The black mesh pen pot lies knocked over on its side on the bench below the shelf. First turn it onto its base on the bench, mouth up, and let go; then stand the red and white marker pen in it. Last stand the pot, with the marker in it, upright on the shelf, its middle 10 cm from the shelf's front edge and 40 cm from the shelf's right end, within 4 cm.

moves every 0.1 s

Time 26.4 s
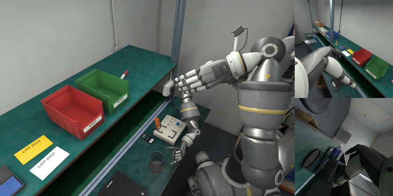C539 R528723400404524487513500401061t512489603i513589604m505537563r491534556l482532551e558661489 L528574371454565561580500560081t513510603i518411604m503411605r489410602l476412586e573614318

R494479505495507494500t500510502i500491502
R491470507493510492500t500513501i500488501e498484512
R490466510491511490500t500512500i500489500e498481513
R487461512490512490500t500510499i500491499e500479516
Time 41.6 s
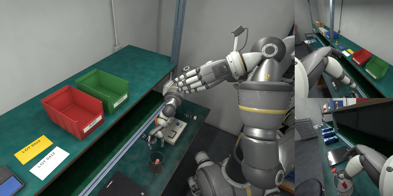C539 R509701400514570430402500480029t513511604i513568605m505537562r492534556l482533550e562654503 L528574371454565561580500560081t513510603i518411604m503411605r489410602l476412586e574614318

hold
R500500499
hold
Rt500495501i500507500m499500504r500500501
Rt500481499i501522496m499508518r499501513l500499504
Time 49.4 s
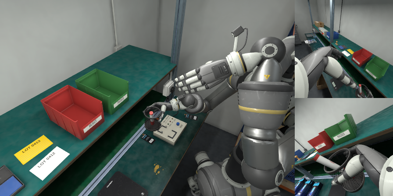C539 R503658418438531428424500566080t512492604i517586605m503582606r490582603l476580590e593698476 L528574371454565561580500560081t513510603i518411604m503411605r489410602l476412586e574614318

R492453529500506500500e471484506
R492456533500506500500e473483509
R491459537500506501500e476482512
R491465541500506501500e482482516
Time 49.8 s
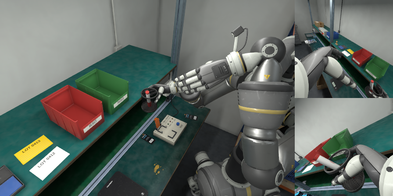C539 R499640433432531434431500572080t512492604i517586605m503582606r490582603l476580590e581690479 L528574371454565561580500560081t513510603i518411604m503411605r489410602l476412586e574614318

R491471545500506500500e487483520
R491479549500507500500e494486522
R490486552500507500500e500489524
R490493553500507500500e507492524
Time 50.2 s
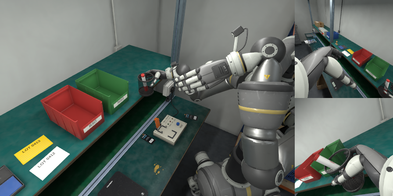C539 R495632451426531440437500578080t512492604i517586605m503582606r490582603l476580590e578684489 L528574371454565561580500560081t513510603i518411604m503411605r489410602l476412586e574614318

R490498553500507500500
R491505553500506500500
R491510553501506500500
R492513550500506500500e518500518
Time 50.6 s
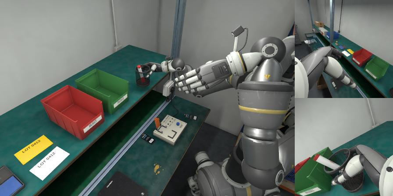C539 R490634477421531448445500584080t512492604i517586605m503582605r490582603l476580590e584683498 L528574371454565561580500560081t513510603i518411604m503411605r489410602l476412586e574614318

R493514545500506500500
R494514539500506500500t501518503i501494501
R495514533500505500500
R496511526500503500500
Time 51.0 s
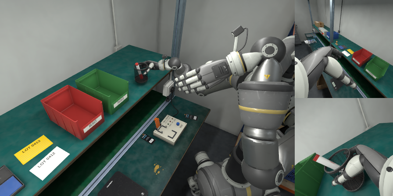C539 R487641493417531454451500587080t511492604i518586605m503582605r490582603l476580590e590684502 L528574371454565561580500560081t513510603i518411604m503411605r489410602l476412586e574614318

R497508519500502500500
R498504510
R499502503500501500500
Rt504518503i500495501m499499500
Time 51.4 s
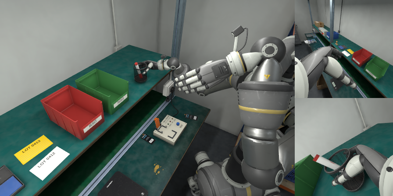C539 R486642497416531455453500588080t511492604i518586605m503582605r490582603l476580590e591684503 L528574371454565561580500560081t513510603i518411604m503411605r489410602l476412586e574614318

hold
hold
R501501499
R500502499
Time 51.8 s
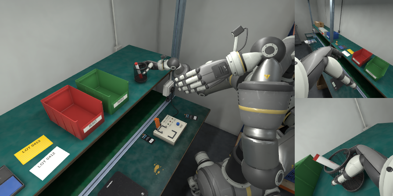C539 R486642497416531455453500588080t513492604i518587605m503582605r490582603l476580590e592684503 L528574371454565561580500560081t513510603i518411604m503411605r489410602l476412586e574614318

R500503500
R500503500
R500503500
R500502500
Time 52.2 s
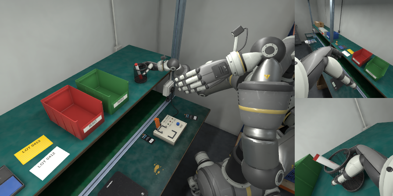C539 R486644497416531455453500588080t513492604i518587605m503582605r490582603l476580590e592685502 L528574371454565561580500560081t513510603i518411604m503411605r489410602l476412586e574614318

R500503500
R501503500t501518503i499495501m501499500
R501503500
R500502500
